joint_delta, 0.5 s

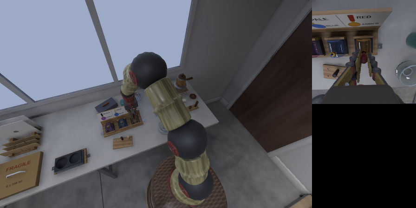R joints -11 27 22 96 0 34 14, 590 110 967, 0 0 -100, -5 -100 0, 15. Torso joints 324. Base. Camera 47 163 1807, 55 -25 -80, -41 -91 0

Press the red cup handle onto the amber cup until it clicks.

R500509505496500491500494 B500500500
